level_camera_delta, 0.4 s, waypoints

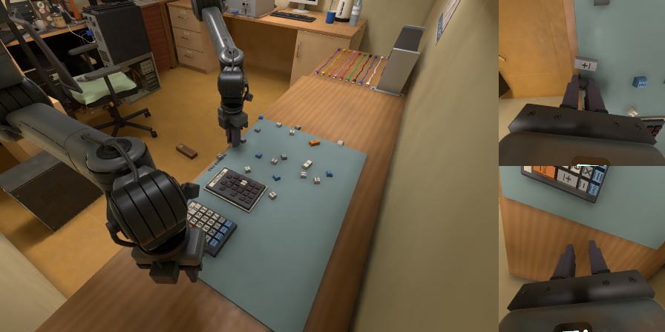R -112 437 159, 0 100 0, 100 0 -3, 28. L -46 512 630, 0 100 0, 69 0 -72, 16. Base. Camera 537, 1 71 70, 100 -2 0

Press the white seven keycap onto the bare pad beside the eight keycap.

L502479493501498499494 B500500500
